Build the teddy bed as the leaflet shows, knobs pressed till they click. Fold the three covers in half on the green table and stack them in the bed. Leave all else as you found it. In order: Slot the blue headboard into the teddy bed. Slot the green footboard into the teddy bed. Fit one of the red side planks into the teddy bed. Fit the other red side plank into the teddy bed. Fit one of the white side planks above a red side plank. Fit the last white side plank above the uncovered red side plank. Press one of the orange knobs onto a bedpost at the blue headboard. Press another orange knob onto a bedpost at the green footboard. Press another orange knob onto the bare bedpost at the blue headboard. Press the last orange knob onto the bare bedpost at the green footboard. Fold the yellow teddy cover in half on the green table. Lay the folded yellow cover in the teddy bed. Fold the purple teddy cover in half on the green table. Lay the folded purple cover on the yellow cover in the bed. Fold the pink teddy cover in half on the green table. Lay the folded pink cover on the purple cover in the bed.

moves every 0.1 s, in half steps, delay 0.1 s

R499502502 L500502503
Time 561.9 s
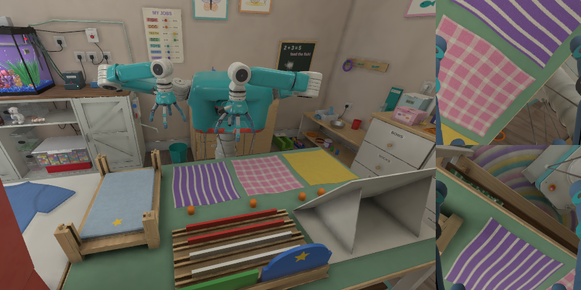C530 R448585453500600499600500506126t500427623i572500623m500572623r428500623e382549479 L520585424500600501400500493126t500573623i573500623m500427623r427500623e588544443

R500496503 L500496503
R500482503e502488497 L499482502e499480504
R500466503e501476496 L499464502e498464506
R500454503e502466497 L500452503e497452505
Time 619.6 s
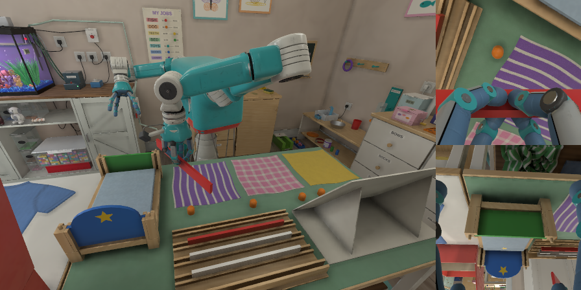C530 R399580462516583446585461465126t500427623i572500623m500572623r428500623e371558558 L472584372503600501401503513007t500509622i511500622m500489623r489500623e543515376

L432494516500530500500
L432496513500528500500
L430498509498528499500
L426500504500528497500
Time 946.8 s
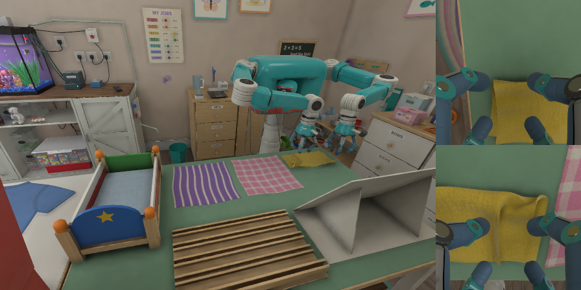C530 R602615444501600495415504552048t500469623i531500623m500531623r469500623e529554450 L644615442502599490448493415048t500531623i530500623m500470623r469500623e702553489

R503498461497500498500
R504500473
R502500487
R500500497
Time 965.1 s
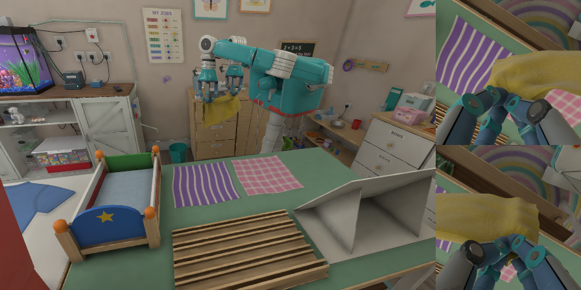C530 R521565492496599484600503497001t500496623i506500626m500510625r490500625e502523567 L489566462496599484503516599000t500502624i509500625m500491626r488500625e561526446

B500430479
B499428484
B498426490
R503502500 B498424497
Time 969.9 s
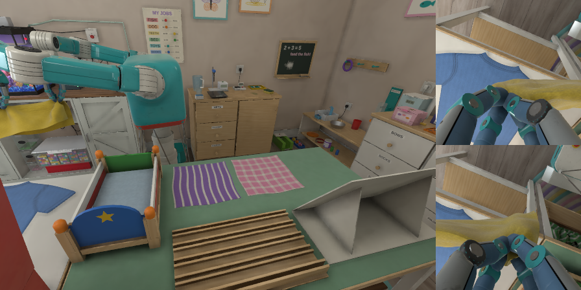C530 R333565457494599485598503482002t500495624i506500626m500510625r490500625e328523533 L297566432494599485518516597000t500502624i509500625m500491626r488500624e365526402

hold
hold
hold
hold
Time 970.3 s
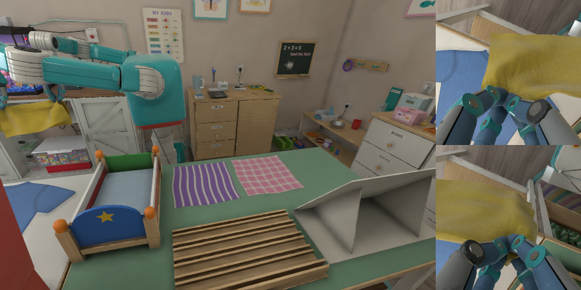C530 R334565454494599485599503484002t500495624i506500626m500510625r490500625e327523531 L299566428495599485515516598000t500502624i509500625m500491626r488500624e367526401

B500500500
hold
hold
R502500504 L502500504
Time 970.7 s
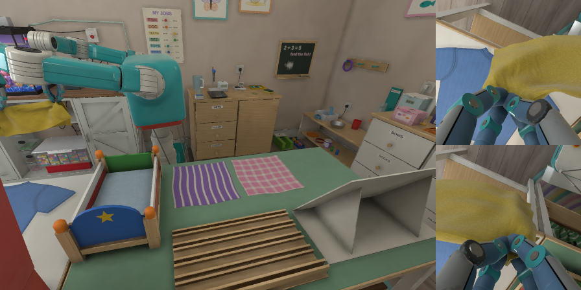C530 R334565454495599485599503484002t500495624i506500626m500510625r490500625e326523530 L298566427495599485515516598000t500502624i509500625m500491626r488500624e368526401

L505498503
R503502495 L506502495
hold
hold
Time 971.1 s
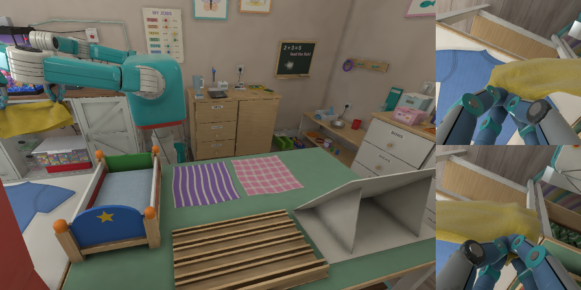C530 R334565455494599485599503484002t500495624i506500626m500510625r490500625e327523531 L299566428495599485515516598000t500502624i509500625m500491626r488500624e368526402

R505500496 L507500497
hold
hold
hold
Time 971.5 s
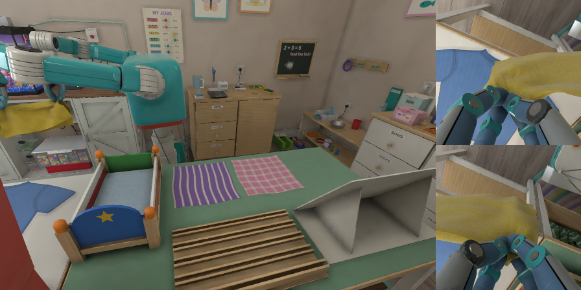C530 R335565454494599485599503484002t500495624i506500626m500510625r490500625e327523531 L299566428494599485515516598000t500502624i509500625m500491626r488500624e368526401

R501500498
hold
hold
hold
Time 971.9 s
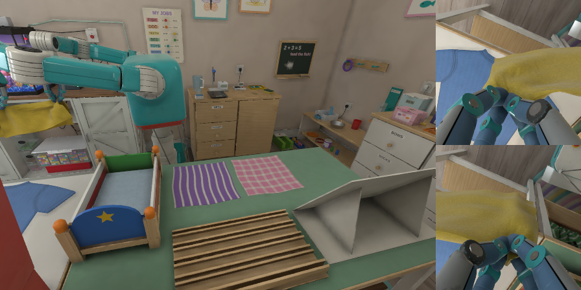C530 R334565454494599485599503484002t500495624i506500626m500510625r490500625e327523531 L299566428494599485515516598000t500502624i509500625m500491626r488500624e368526401

hold
hold
hold
hold
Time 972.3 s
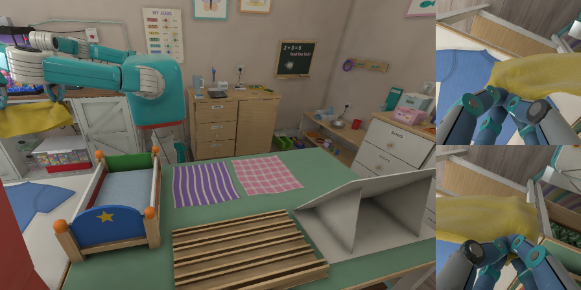C530 R334565454494599485599503484002t500495624i506500626m500510625r490500625e327523531 L299566428494599485515516598000t500502624i509500625m500491626r488500624e368526401

hold
hold
hold
hold
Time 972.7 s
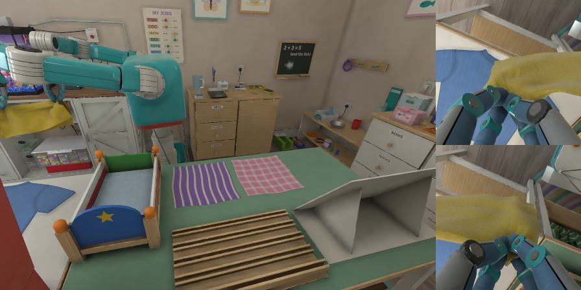C530 R334565455494599485599503484002t500495624i506500626m500510625r490500625e327523531 L299566428494599485515516598000t500502624i509500625m500491626r488500624e368526401

hold
hold
hold
hold
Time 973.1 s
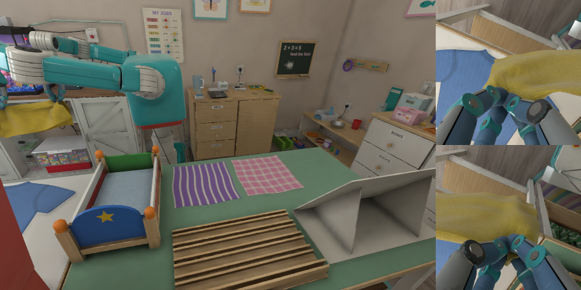C530 R334565455494599485599503484002t500495624i506500626m500510625r490500625e327523531 L299566428494599485515516598000t500502624i509500625m500491626r488500624e368526401

hold
hold
hold
hold
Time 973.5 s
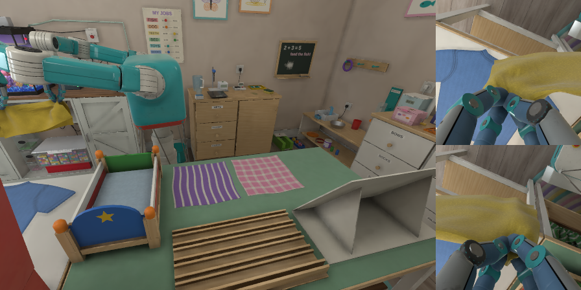C530 R334565455494599485599503484002t500495624i506500626m500510625r490500625e327523531 L299566428494599485515516598000t500502624i509500625m500491626r488500624e368526401

hold
hold
R502494497e489510519 L506496499e483506532
R502488497 L506490499
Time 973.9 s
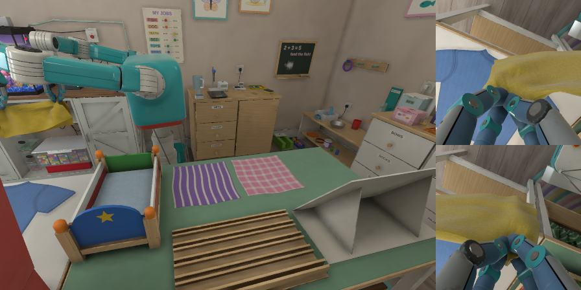C530 R334565454494599485599503484002t500495624i506500626m500510625r490500625e327523531 L299566428495599485515516598000t500502624i509500625m500491626r488500624e368526401

R501482498 L506484499
R502476497 L506476499
R504482498 L506482499
R502488497 L504488498
